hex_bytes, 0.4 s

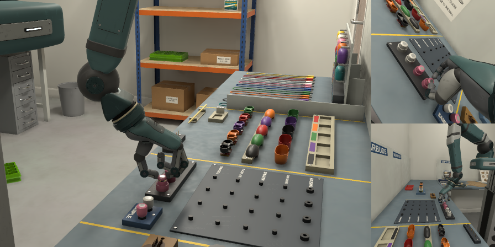R -43 393 812, 0 100 0, 100 0 2, 6, tips 17 32 107, 18 60 108, 7 45 63. Camera 1227, 0 32 95, 100 -1 0

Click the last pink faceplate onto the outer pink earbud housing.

8007FE85E800800800FFF800800800800800800800800800
